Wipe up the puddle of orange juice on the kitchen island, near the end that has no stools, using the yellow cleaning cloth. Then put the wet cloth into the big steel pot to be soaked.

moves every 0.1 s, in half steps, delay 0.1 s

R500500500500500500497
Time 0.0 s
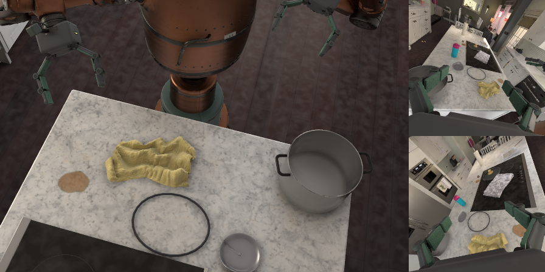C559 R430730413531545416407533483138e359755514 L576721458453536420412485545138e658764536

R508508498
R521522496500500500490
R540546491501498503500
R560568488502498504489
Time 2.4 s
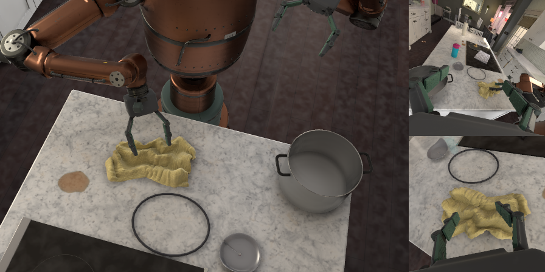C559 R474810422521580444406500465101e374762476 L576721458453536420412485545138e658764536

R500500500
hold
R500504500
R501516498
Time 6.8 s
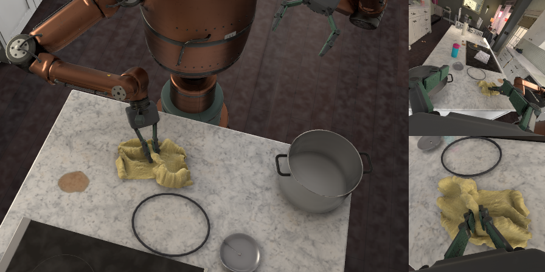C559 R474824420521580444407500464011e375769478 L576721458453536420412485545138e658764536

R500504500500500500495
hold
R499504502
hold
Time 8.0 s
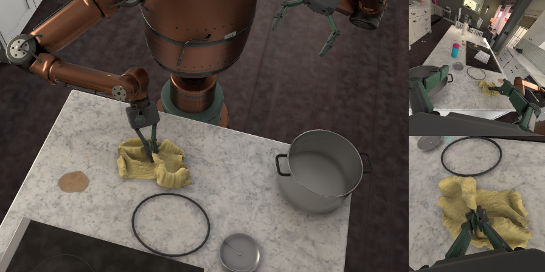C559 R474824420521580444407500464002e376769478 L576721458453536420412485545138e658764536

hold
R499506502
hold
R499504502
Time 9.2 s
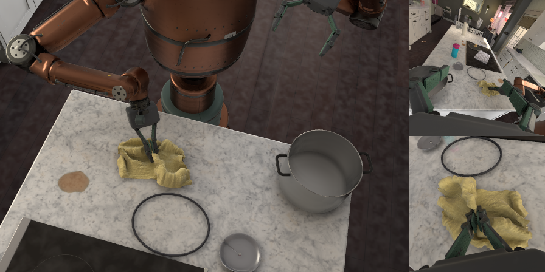C559 R474824420521580444407500464002e376769478 L576721458453536420412485545138e658764536

hold
hold
hold
hold
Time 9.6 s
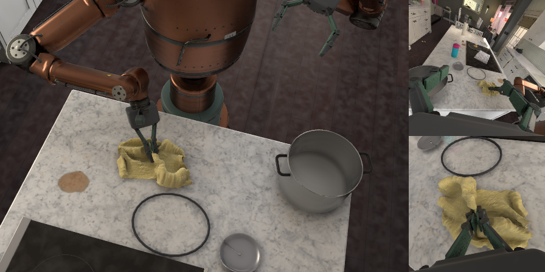C559 R474824420521580444407500464002e376769478 L576721458453536420412485545138e658764536

hold
R496484500
R488462497
R477426491500504500500
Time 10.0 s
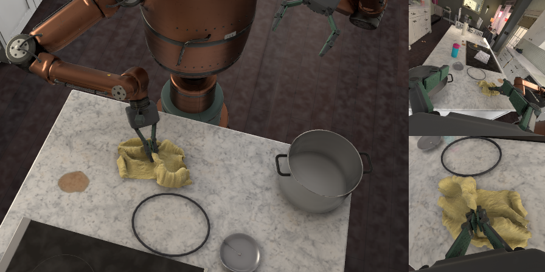C559 R474823420521580444407500464002e375769478 L576721458453536420412485545138e658764536

R464402486500508500500
R445388480500516500500
R427392474500524500500
R410408469500534500500
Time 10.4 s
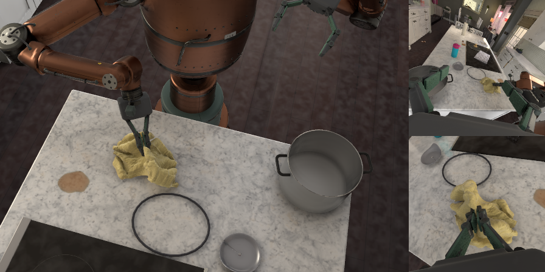C559 R467806417518580443405500470002e372757478 L576721458452536420412485545138e658764536

R397430466498540499500e471406534
R392454463497544501500e476424534
R391474465497546501500e481438533
R394492464497548501500e489458524
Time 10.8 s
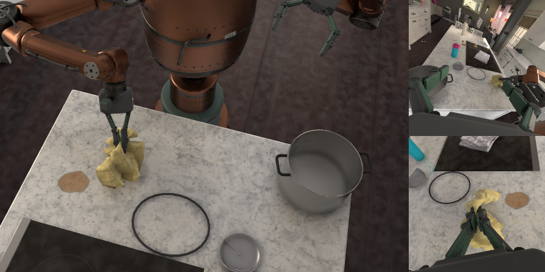C559 R449795411504580440400500493002e366741483 L576721458452536420412485545138e658764536

R394508464497548501500e488476521
R394528464497548501500
R393548466498546503500
R403572472499540502500
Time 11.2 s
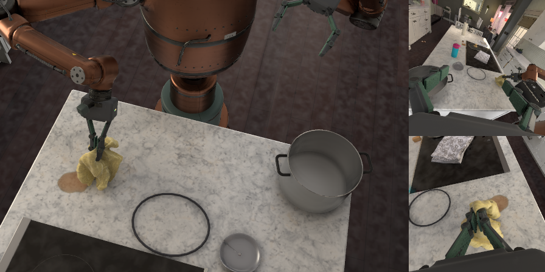C559 R431797405487579440402500521002e364735487 L576721458452536420412485545138e658764536

R419592476499532502500
R438604483497522501500
R456606488499514502500
R473590494
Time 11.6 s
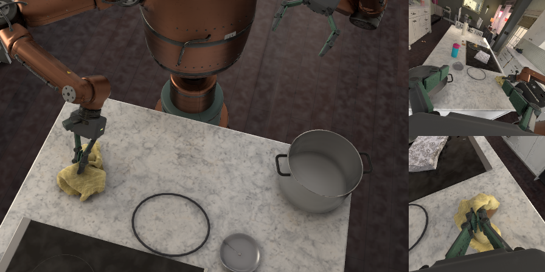C559 R417812401476579443408500539002e364743489 L576721458453536420412485545138e658764536

R486568496500504500500
R496540500
hold
hold
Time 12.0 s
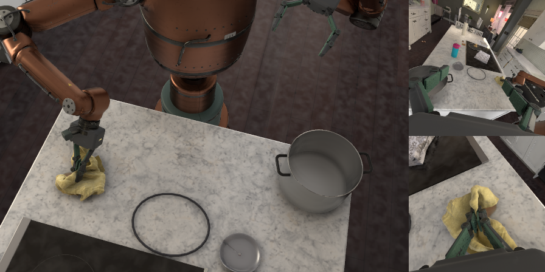C559 R415823400475579444409500541002e365752490 L576721458453536420412485545138e658764536

R500502500
hold
hold
R506502506
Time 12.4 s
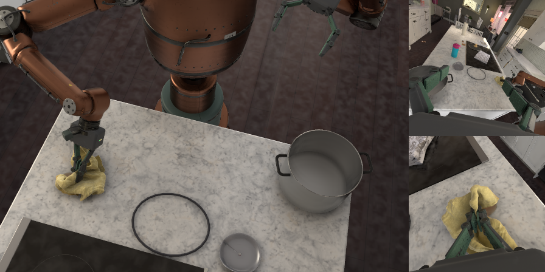C559 R415823400475579444409500541002e365752490 L576721458453536420412485545138e658764536

R517504514
R518504524
R507504536
R481504537
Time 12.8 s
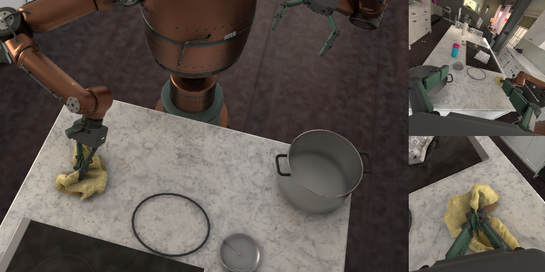C559 R417824402475578443409500541002e365753490 L576721458453536420412485545138e658764536

R453504529
R437506505
R431506479
R445506455
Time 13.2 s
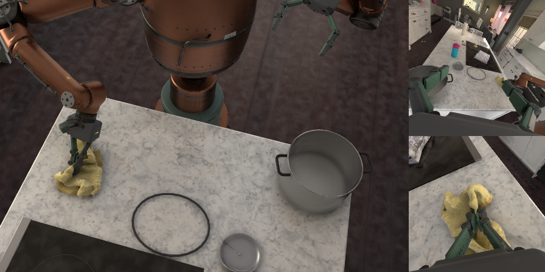C559 R410824406475578443409500541002e362746495 L576721458452536420412485545138e658764536

R469506438
R500506433
R530506436
R556506451
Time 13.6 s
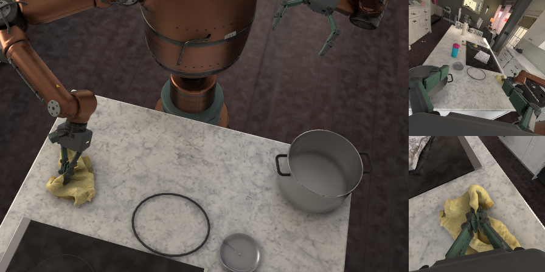C559 R406824396475579444409500541002e362746494 L576721458452536420412485545138e658764536

R577506471
R585506496
R585506521
R567506543
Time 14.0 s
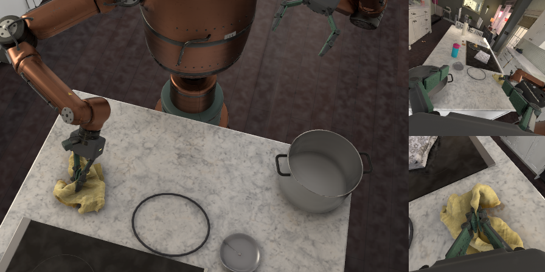C559 R417824392474578443409500541002e368757486 L576721458453536420412486545138e658764536

R547506562
R517506570
R489506570
R459506559
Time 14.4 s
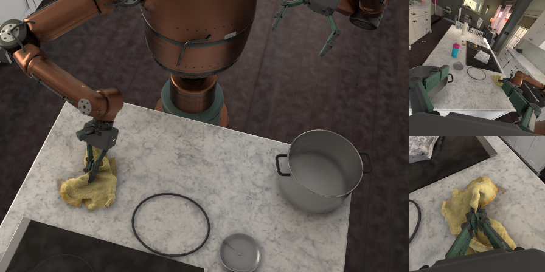C559 R425824401475578443409500541002e369761485 L576721458453536420412485545138e658764536

R435506545
R420506523502500501500
R415506499
R423506474
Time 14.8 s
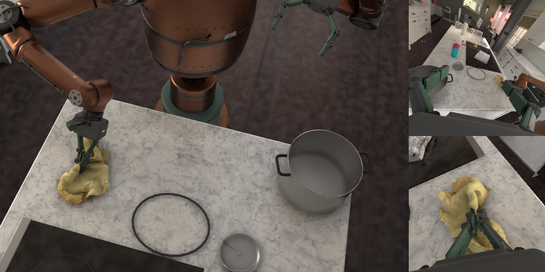C559 R415824408475578443409500541002e363750494 L576721458452536420412485546138e658764536

R436506451
R458506437
R485506429
R517506434
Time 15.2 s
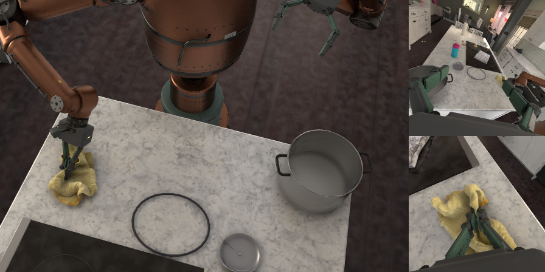C559 R405824400475578443409500541002e362744496 L576721458452536420412485545138e658764536

R546506444
R568506463
R582506485
R585506510
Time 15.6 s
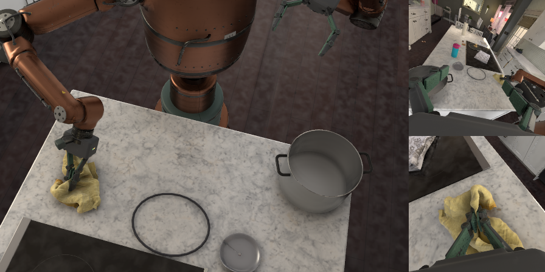C559 R412824392474578443409499541002e366754489 L576721458453536420412486545138e658764536

R578506533
R557506554
R533506567
R501506570
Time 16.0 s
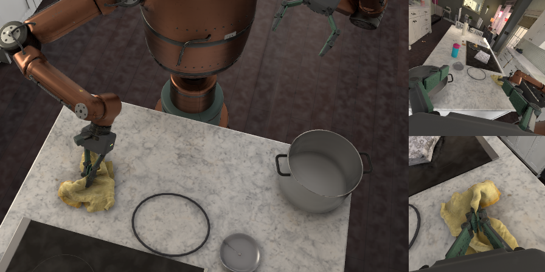C559 R424824397474578443409500541002e370761484 L576721458453536420412485545138e658764536

R473506567
R447506552
R427506534
R416504509
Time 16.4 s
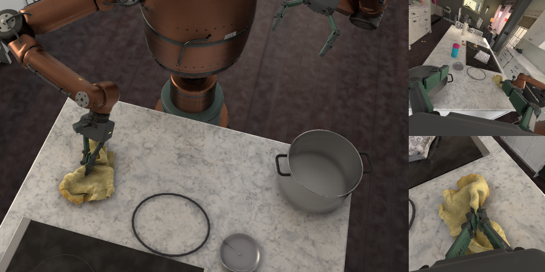C559 R420824407475578442409500541002e365756490 L576721458452536420412485545138e658764536

R417502484
R428498461
R448494442
R476488433
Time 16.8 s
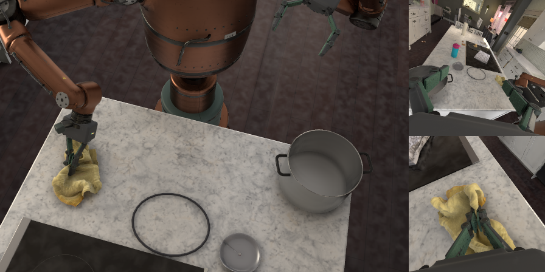C559 R407824404475578443409500541002e361744496 L576721458452536420412485546138e658764536

R507484432
R536478442
R560472456
R560472472
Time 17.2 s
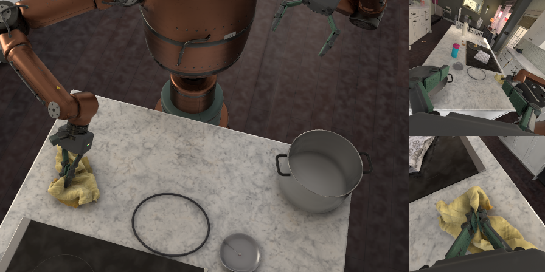C559 R408821393474579444409500541002e364748491 L576721458453536420412486545138e658764536

R540482486
hold
hold
hold
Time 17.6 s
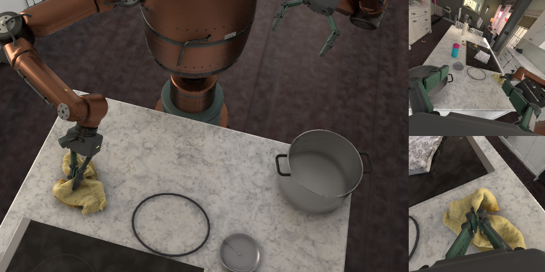C559 R415818391474578443409499541002e367754486 L576721458453536420412485545138e658764536

hold
hold
hold
R511482502500498500500 L507500516
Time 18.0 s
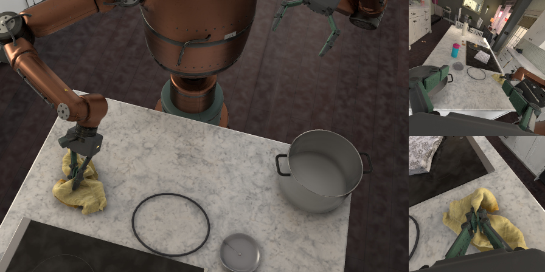C559 R415818391474578443409500541002e367754486 L576721458453536420412485545138e658764536

R522460501500496500500 L516500532
R538428501500492500500 L528500551
R553404505500490500500 L534500561
R564388505500488500500 L533500558
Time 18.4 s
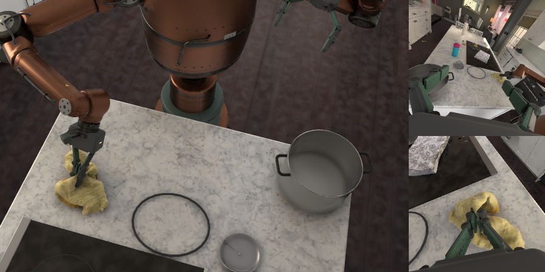C559 R419810391476578443407500538002e367752484 L579721463453536419412485545138e658766540

R571384504500486500500 L524500546
R576386505500486500500 L515500527
R580390505498484499500
R588394504498482499500
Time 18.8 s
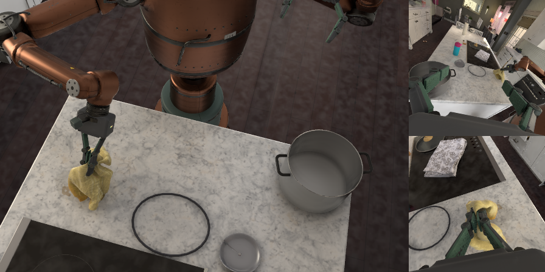C559 R431791392481578441405500530002e369746478 L583721471453535419412485545138e657770546

R594396506498482499500
R598402506500480500500
R603406506500480500500
R610412506500478500500e560466419
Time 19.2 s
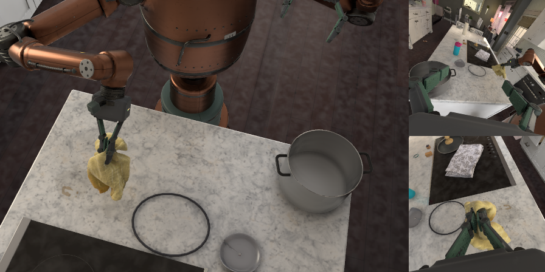C559 R447773393488578438402500520002e376745467 L583721471453536420412486545138e657770546

R614418506498476499500e562446425
R618424508498476499500e564438429
R620432509498476499500e569436433
R625438508498474499500e574436436
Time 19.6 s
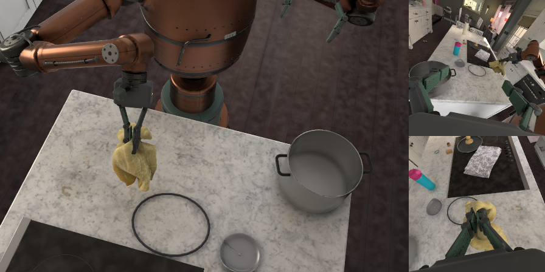C559 R467759394496577437400500506002e387738453 L583721471453536420412486545138e657770547

R628444507498474499500e577444438
R631452509499472497500e584458442
R633458510499472497500e586458448
R636466509499472497500e591464451
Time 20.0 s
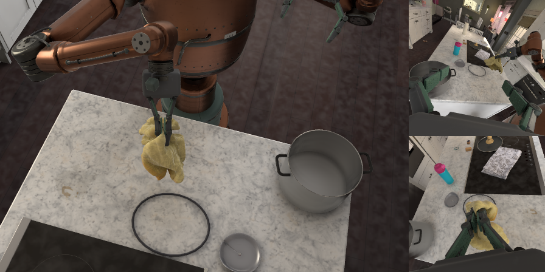C559 R489750395506577436400500491002e401728441 L583721471453536420412486545138e657770547

R636470509498472499500
R637478510498472499500
R637484510498472499500
R639490511498472496500
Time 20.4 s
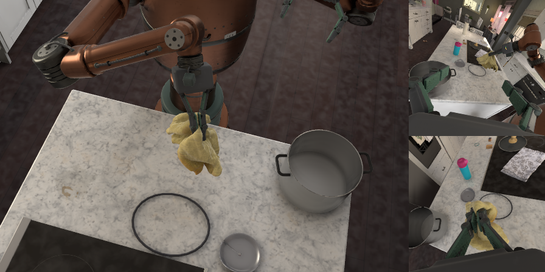C559 R513745396516577438403500475002e418723433 L583721471453536420412485545138e657770547

R639496511497470498500
R639498511497470498500
R639498511498470499500
R640500509499472497500
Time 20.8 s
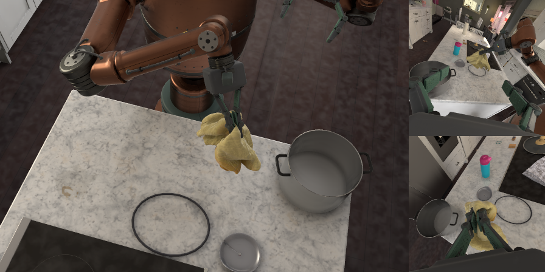C559 R537744398527576441409500459002e436723427 L583721471453536420412486545138e657770547

R640498509498472496500
R638500508497472498500
R637498510497472498500
R637500510498472499500
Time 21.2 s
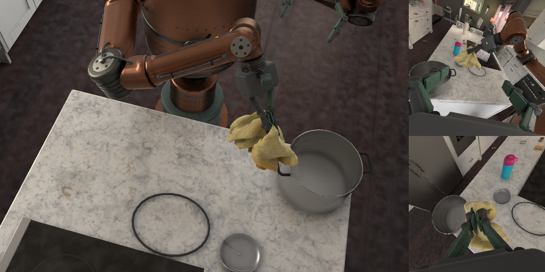C559 R561744400536576446417500445002e453723426 L583721471453536420412485545138e657770547

R639500511498470496500
R638500508498470496500
R638500508498472496500
R631500509498472496500
